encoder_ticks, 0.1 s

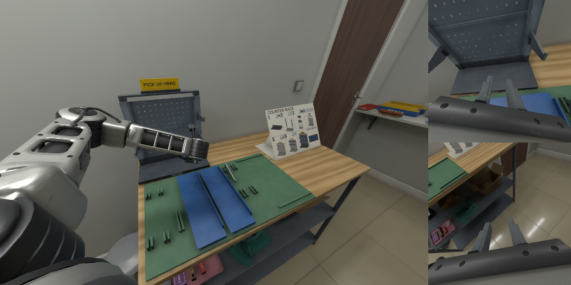R joints 22 108 -59 120 141 -6 123, 391 -394 125, 67 31 -67, 42 -91 0, 35. L joints 96 65 -116 110 -149 91 93, 480 458 161, 41 73 -55, 69 -64 -33, 28. Torso joints 469. Base. Head 35 30. Camera 114 52 517, 71 50 -50, 57 -82 0
2303,3272,1380,3408,3651,1975,3442,35,3139,2789,725,3301,357,3086,3101,28,469,0,0,2048,2445,2388

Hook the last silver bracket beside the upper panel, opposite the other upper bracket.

2302,3273,1380,3408,3660,1975,3434,35,3090,2654,729,3234,353,3124,3200,28,469,0,0,2048,2443,2388
